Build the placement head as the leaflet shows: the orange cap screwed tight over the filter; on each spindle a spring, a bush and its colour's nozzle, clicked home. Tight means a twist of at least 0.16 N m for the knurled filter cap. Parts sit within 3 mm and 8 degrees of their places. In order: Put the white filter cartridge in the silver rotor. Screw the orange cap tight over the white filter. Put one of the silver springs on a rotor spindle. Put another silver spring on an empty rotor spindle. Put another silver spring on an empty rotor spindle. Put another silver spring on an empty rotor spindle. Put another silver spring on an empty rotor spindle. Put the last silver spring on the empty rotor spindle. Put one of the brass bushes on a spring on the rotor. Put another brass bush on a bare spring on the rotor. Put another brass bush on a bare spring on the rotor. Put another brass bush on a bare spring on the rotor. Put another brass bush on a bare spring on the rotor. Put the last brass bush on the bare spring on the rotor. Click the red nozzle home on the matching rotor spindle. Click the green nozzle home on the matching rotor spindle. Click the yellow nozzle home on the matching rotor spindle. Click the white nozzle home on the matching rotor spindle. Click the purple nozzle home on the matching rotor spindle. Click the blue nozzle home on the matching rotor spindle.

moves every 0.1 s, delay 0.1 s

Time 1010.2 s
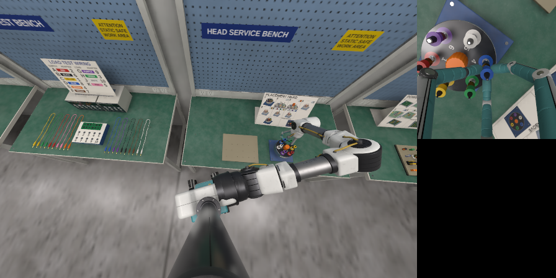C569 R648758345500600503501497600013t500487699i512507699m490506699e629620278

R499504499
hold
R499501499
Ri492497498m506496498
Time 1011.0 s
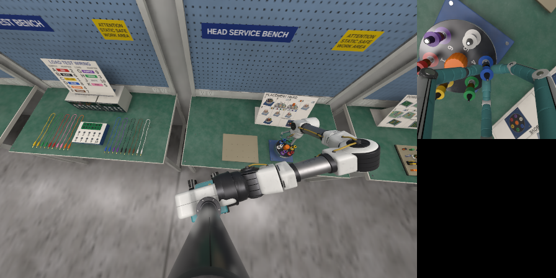C569 R648760345500600503501497600013t500487699i511507699m490506699e630621279

R499501499t500516494i478487490m523488489
R499502499t500516494i477487490m524488489
R499504499t500516494
R498505499t500518494i474485488m527487488
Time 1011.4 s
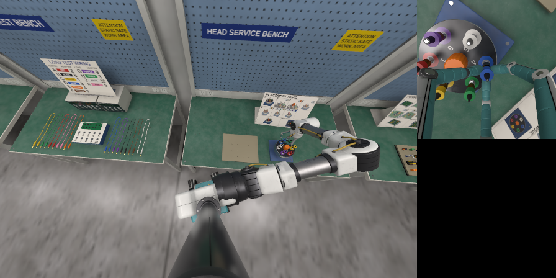C569 R649760345500600503501497600010t500488698i511507698m491505698e630622279

R498506499t500520492i472483485m530486485
R498506499t500521492i471482485
R498508499
R498508499
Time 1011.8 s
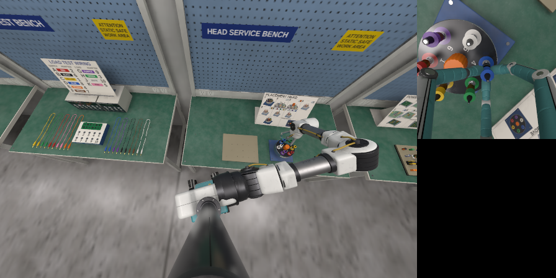C569 R649761346500600503501497600010t500489698i510507698m491504698e630622280

hold
hold
R498504499
R498502499
R498500499i472482486m530487486
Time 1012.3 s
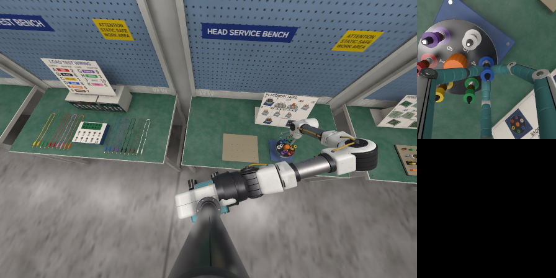C569 R649761346500600504501496600009t500489698i510507698m491504698e631623280

R498498499
hold
hold
Rt500520493m531488486
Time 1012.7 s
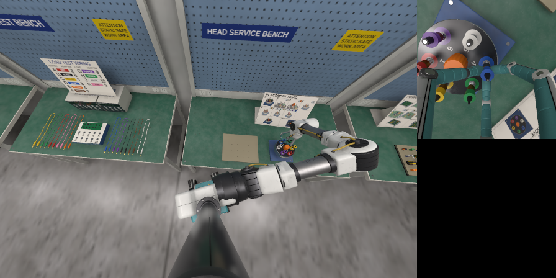C569 R649761345500600503501497600010t500489698i511507698m491505698e630622279

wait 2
Rt500510497i485490494m516493494
Rt500500499i499500500m500499500
Rt500499500i501501500m499500500
Rt500499500i501501500m499501500
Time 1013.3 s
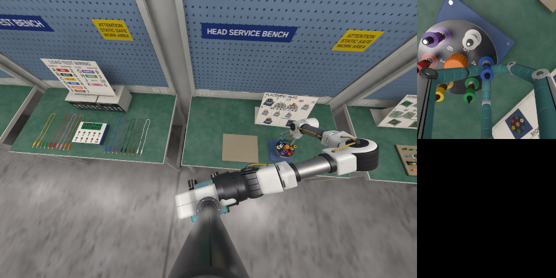C569 R648761345500600503501497600011t500488698i511507699m491505699e630622279

Rt500499500i502501500m499501500
Rt500498500i502501500
Rt500491500i507503500m491505500
Rt500490501i506503500m490506500
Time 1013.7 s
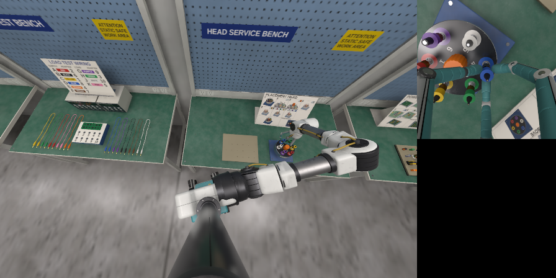C569 R648761345500600503501497600018t500485698i514509699m488507699e630622279

Rt500494501m493505500
Rt500498501i502501501
R499498499
hold
R499497500
hold
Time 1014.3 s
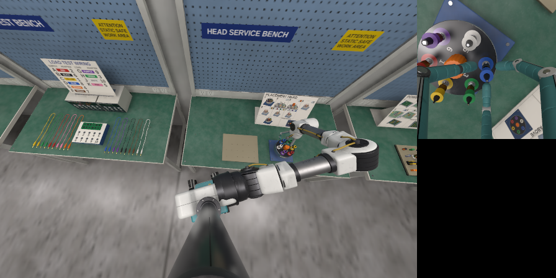C569 R648761345500600503501497600035t500476699i520512700m479512699e630622279

hold
hold
R499491499
R498483498t500497500i503502500m498501500
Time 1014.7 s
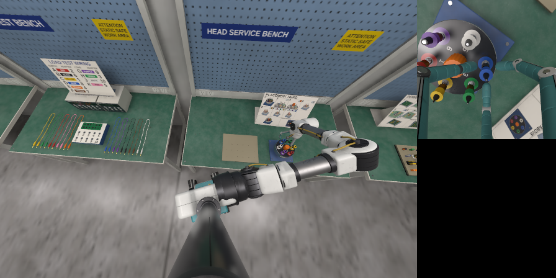C569 R648761345500600503501497600035t500476699i520512700m479512699e630622279

R496471496t500491500i508504500m493504500
R492462493t500488500i511506500m490506500
R488454490499500500500
R483449486498500500500
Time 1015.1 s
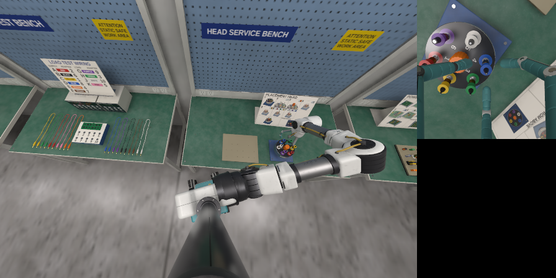C569 R647752344500600503501497600055t500466699i529517700m471517699e628617276

R481448484
R480450483498500500500
R482455485498500500500
R485462488
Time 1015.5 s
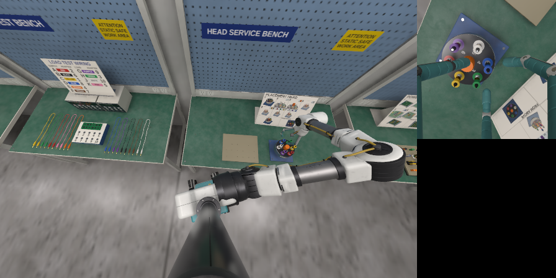C569 R642736340500600502501498600060t500464699i531518700m469518699e624605270

R490475492
hold
hold
R499498499
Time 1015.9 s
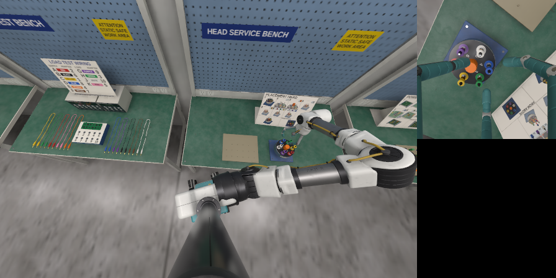C569 R639728338500600501501499600060t500464699i531518700m469518699e621599265

hold
hold
R502507502t500505500i495497499m504497500
R506517505t500511500i490494499m509494500
R512531509t500512500i489494500m510494500
